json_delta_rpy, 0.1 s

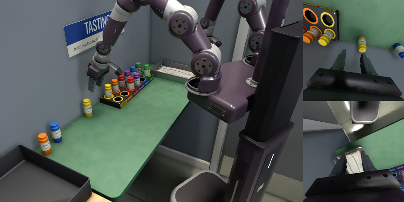R 361 -163 150, 0 0 -100, -17 98 0, 44. L 460 450 154, 32 14 -94, -42 91 -1, 44. Base. Camera -466 854 706, 66 -52 -54, -61 -79 2

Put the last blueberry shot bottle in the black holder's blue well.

{"left": {"position": {"x": -7.8, "y": 18.6, "z": -1.2}}}
